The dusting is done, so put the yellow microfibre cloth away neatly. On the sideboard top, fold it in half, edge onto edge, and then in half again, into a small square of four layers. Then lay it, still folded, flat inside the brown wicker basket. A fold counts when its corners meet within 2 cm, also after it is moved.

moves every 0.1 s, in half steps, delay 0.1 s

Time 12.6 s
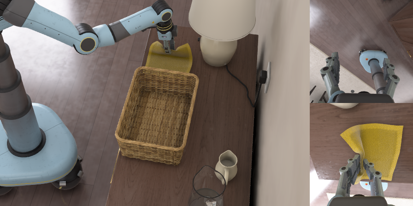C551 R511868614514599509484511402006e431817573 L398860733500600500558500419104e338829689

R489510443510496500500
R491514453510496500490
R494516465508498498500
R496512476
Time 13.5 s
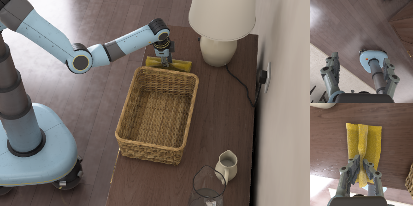C551 R509872601515597518487519403005e428820559 L398860733500600501558501419104e338829689

R499508494
R498514490
R496512491
hold
hold
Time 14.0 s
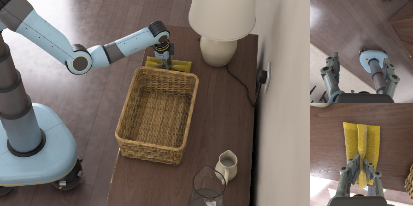C551 R509874600515597518487519403005e427821558 L399860733500600501558501419104e338829689

hold
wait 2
R500500500500500500540
R500500500500500500540
R500498500500500500540
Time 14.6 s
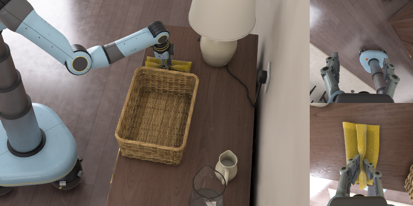C551 R509874600515597517487519403006e427821558 L398860733500600501558501419104e338829689

R500498500500500500540
R500498500500500500529
hold
hold
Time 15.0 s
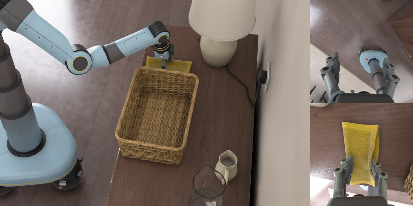C551 R509874600515597517487519403054e428821558 L398860733500600501558501419104e338829689

R497486497500498500500
R499468494500494500500
R498464492496486499500
R499474496494476499500
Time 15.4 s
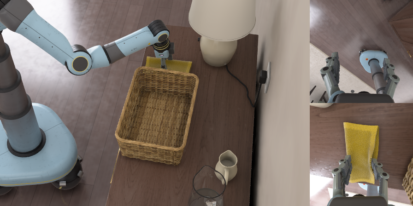C551 R509871599514597518489519402054e428820557 L398860733500600500558501419104e338829689

R498482499492468500500
R497484497492464500500
R494486499489464498500
R490488500489466498500
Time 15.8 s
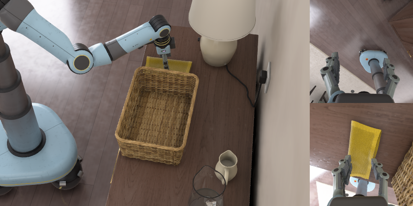C551 R508867599511598515510514402054e430819557 L399860733500600501558501419104e338829689

R485490506492466500500
R485492506492464500500
R483496506490464500500
R483498506489466498500
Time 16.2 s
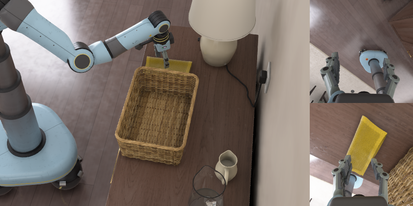C551 R505864599508599510538506408054e429819560 L398860733500600501558501419104e338829689

R483498506489466498500
R483500506492464500500
R483500506492464500500
R485500506492466500500
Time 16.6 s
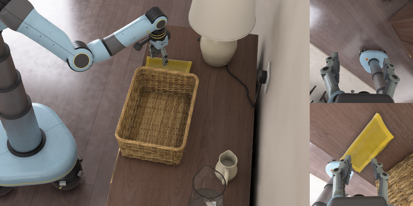C551 R502864601507600505561500421054e428821562 L398860733500600501558501419104e338829689

R485500506489466498500
R483500506489464498500
R483500506490464500500
R484500504492466500500
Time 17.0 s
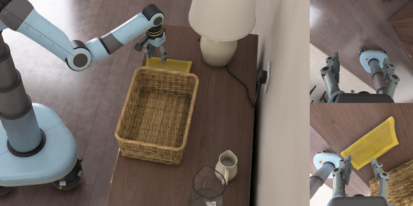C551 R498865602507600500579494439054e426823565 L398860733500600501558501419104e338829689

R485500506492466500500
R483500506489464498500
R485500506489466498500
R485500508492468500500
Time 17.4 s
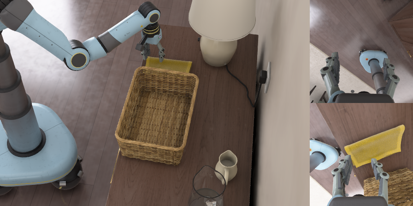C551 R495865603508600495592490462054e423825567 L398860733500600501558501419104e338829689

R487500505494474499500
R490500502494478499500
R494500501496486501500
hold
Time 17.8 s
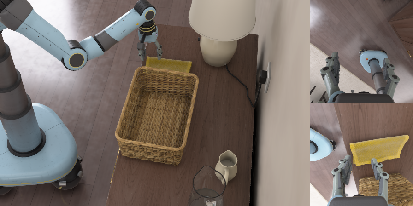C551 R493865604510599492597489478054e421826568 L398860733500600501558501419104e338829689

hold
hold
R494514499496500501500
R490530500494498501500
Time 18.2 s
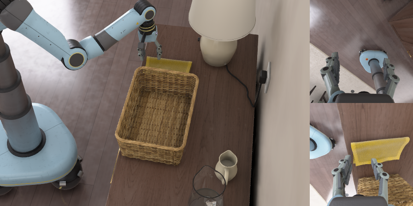C551 R493866604509599491598489481054e421826569 L398860733500600501558501419104e338829689

R490540500493498504500
R492540500493498504500
R496536499496498501500
R498530499
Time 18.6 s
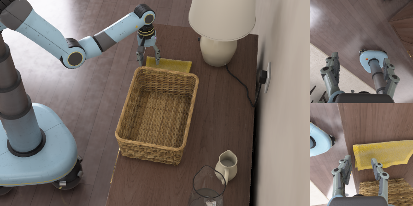C551 R491874604507599486598490483054e419827572 L398860733500600501558501419104e338829689

R498522500
R498514500
hold
R500506500
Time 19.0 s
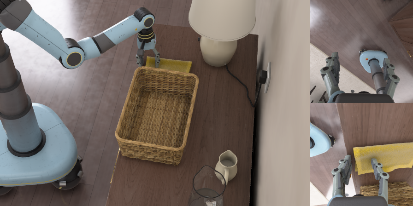C551 R491877604508599487598490483054e418828572 L398860733500600501558501419104e338829689

hold
hold
R500506500500500500460
R500506500500500498460
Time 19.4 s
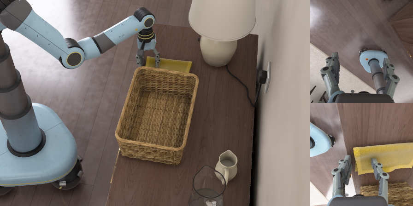C551 R491877604507599487598491483054e419828572 L398860733500600501558501419104e338829689

R500506500500500498460
R501506498498502499460
R501506498498502499490
R500504498500500500491
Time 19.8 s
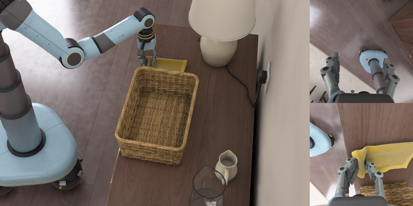C551 R491877604508599486598490483015e418828572 L398860733500600501558501419104e338829689

R498504499500500500492
R498504499500500500493
R498504500500500500495
R498504500500500502495
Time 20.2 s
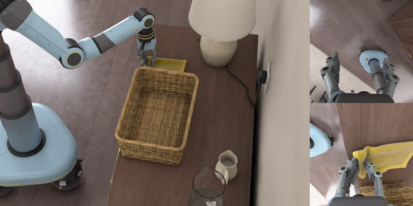C551 R491877604508599487598489483009e418828572 L398860733500600501558501419104e338829689

R500498500499500502495
R503486497
R514470497500498500500
R530456495502496500500
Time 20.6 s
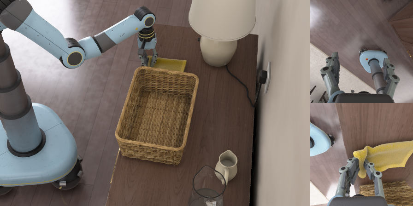C551 R492875604508599486598490483009e419827572 L398860733500600501558501419104e338829689

R544456494500496500500
R552466492500496500500
R552478492500496500500
R545488491
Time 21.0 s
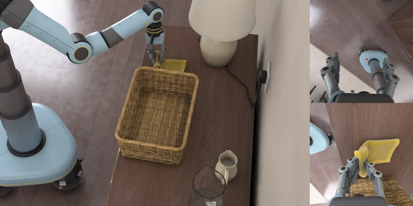C551 R503867602508599487599490486009e428820574 L399860733500600501558501419104e338829689

R530494495
hold
R502498500
hold
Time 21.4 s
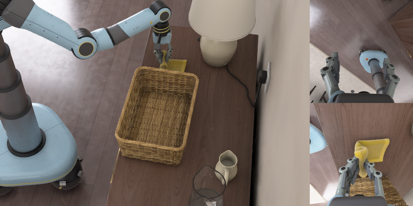C551 R507867602508599487599490486009e431817575 L399860733500600501558501419104e338829689

hold
R512504497
R523508494
R524514496
R516518496
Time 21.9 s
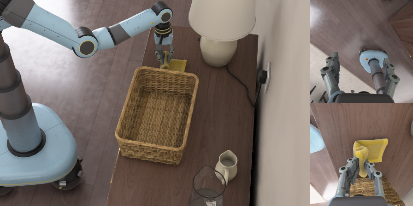C551 R510868601508599487599490486009e433815576 L398860733500600501558501419104e338829689

R506514499
hold
R498500500500498500500
hold
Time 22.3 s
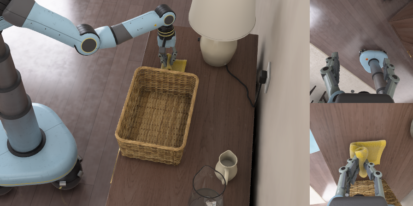C551 R511870601508599487599490486009e434814576 L398860733500600501558501419104e338829689

hold
R502498500500500500527
R506498499
R516498496499502496500
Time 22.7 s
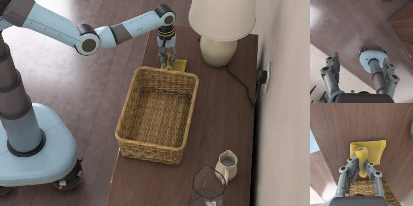C551 R511870601508599487599490487011e434814576 L398860733500600501558501419104e338829689

R525498494499504494500
R533488490499504494500
R529478491500504498500
R511470495501504504500
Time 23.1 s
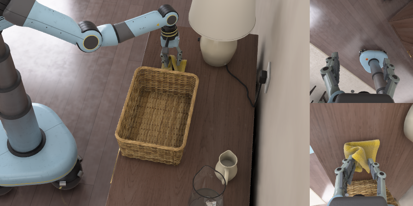C551 R517869599511598486598487485036e438810578 L398860733500600501558501419104e338829689

R494470499502504510500
R490478500502502508500
hold
hold
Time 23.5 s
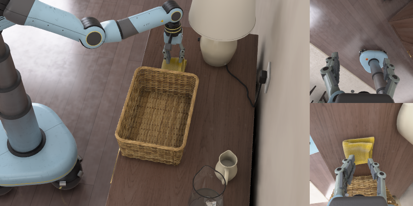C551 R517864599506599487598492482036e439807578 L398860733500600501558501419104e338829689

hold
R500500500500500500540
R500500500500500500540
R500498500500500500540
R500498500500500500540
R498498500500500500540
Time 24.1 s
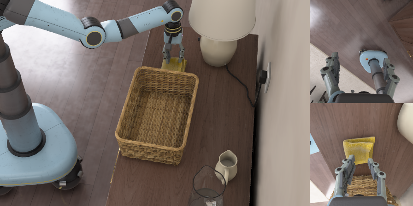C551 R517864599505599486598492483036e439807578 L398860733500600501558501419104e338829689

R498500500500500500540
R498500499500500500540
R500498498500500500540
R500498500500500500535
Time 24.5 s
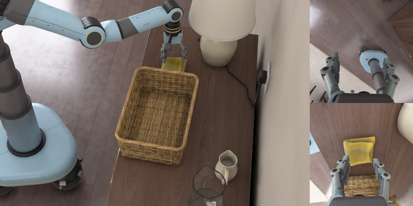C551 R517864599505599486598492483069e439807578 L398860733500600501558501419104e338829689

hold
hold
hold
R498508499500498500500
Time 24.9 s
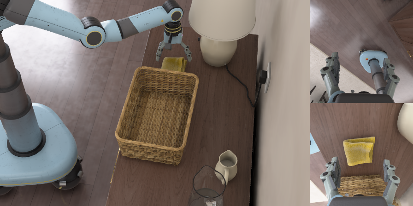C551 R517864599505599486598492483104e439807578 L398860733500600501558501419104e338829689

R494522501500492500500
R492536502500490500500
R494544501500492500500
R496546501
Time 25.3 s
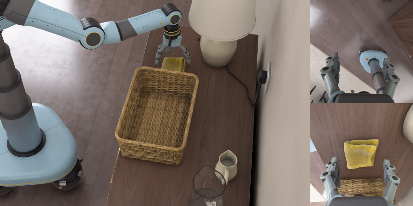C551 R516870600506599487599493488104e438808578 L398860733500600501558501419104e338829689

R498540500
R498532500
R498524500
R500516500
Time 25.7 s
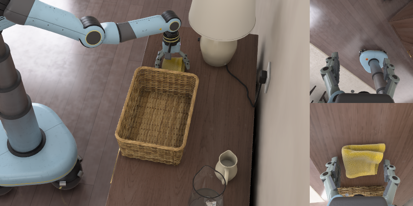C551 R515878600506599487599493488104e438808580 L398860733500600501558501419104e338829689

hold
hold
hold
R500506498500500498460
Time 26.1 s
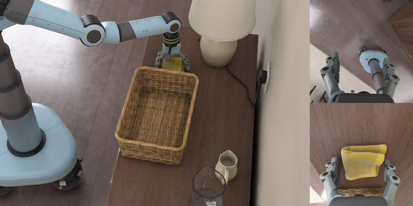C551 R515879600505599487599493488104e439807581 L398860733500600501558501419104e338829689

R500506498500500498460
R500506498500500498460
R503508497499500496460
R510510498499500494460
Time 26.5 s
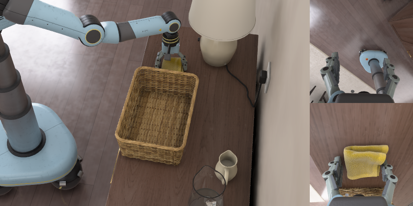C551 R514878600503599488599496489086e439807580 L398860733500600500558500419104e338829689

R513512495496502493460
R515514494496504493490
R517514494498504490490
R517516494498502490490
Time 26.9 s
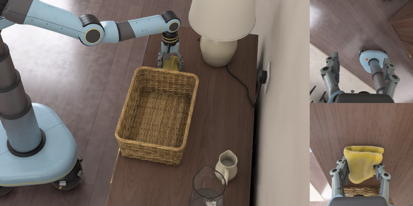C551 R514878600503599488599496490068e439807580 L398860733500600500558500419104e338829689

R507512494496502493490 L502500500
R511498493496502491490
R513480493496502493490
R506458492497502495490
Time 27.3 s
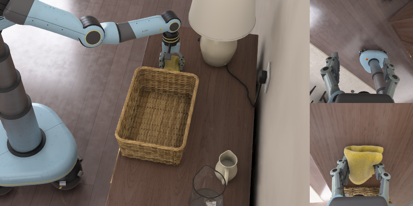C551 R515877600505599488599494490058e439808580 L398860733500600500558501419104e338829689

R498440492499502496490
R496438491500502498490
R498448490500500500490 L500500500
R499470494498500500490
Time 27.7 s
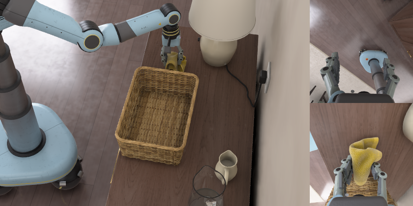C551 R515866598507599487599492489040e438810576 L398860733500600501558501419104e338829689

R500488498498500500490
R500496500500500500490
L498498500
hold
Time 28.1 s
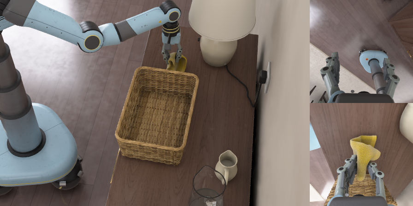C551 R515863598507599487599492489022e438810575 L399860733500600500558501419104e338829689

hold
hold
hold
R497474495506500499500
R497446488512500499500
